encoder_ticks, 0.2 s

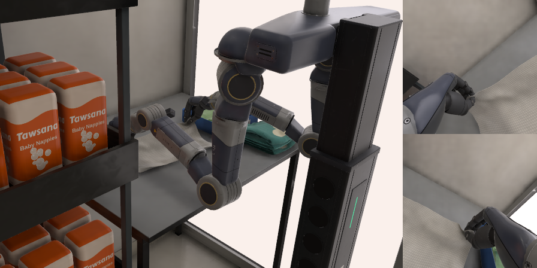R joints -23 4 0 103 -21 -54 33, 521 -70 869, 34 12 -93, 94 -8 34, 0, tips 16 45 122, 21 56 126, 4 53 125, -13 49 122, -27 51 109. L joints 46 8 -45 102 9 -50 -4, 548 209 866, 34 -2 -94, -94 6 -34, 0, tips 17 -45 122, 22 -56 125, 4 -55 124, -13 -51 122, -27 -53 109. Torso joints 594. Base. Camera -556 1014 1560, 61 -66 -44, -71 -70 6
1790,2096,2044,3222,1810,1438,2428,0,16,45,122,21,56,126,4,53,125,-13,49,122,-27,51,109,2567,2137,1541,3204,2156,1476,2001,0,17,-45,122,22,-56,125,4,-55,124,-13,-51,122,-27,-53,109,594,0,0,2048

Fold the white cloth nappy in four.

1789,2095,2043,3221,1805,1440,2432,0,18,61,115,20,42,121,4,49,122,-13,49,122,-27,51,109,2566,2134,1542,3206,2155,1479,2000,0,17,-56,117,20,-45,121,4,-51,123,-13,-51,122,-27,-53,109,594,0,0,2048
